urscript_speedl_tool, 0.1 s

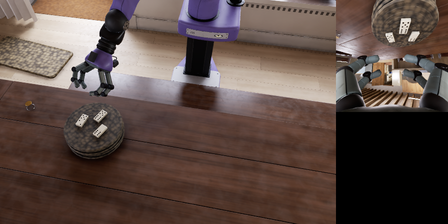R -268 685 593, -43 65 -63, 83 0 -56, 49, tips 18 -32 131, 18 32 131, -18 32 131, -18 -32 131. Camera 855, 0 80 60, 100 0 0

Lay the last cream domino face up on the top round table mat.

speedl(in_tool([0.007, -0.003, -0.031, 0.00, 0.00, 0.00]), a=5)
rq_move(156)
set_thumb([0.000, 0.000, 0.000])
set_index([0.000, 0.000, 0.000])
set_middle([0.000, 0.000, 0.000])
set_ring([0.000, 0.000, 0.000])
